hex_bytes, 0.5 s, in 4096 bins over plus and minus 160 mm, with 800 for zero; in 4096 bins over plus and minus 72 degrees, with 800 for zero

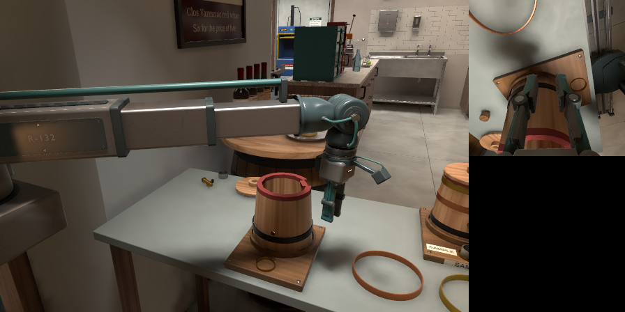R 211 385 636, -5 100 -1, -68 -4 -73, 24. Base. Camera 557, -1 36 93, 100 2 0

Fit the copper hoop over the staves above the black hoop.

B216C1C7B7E27FCA73BFF800800800
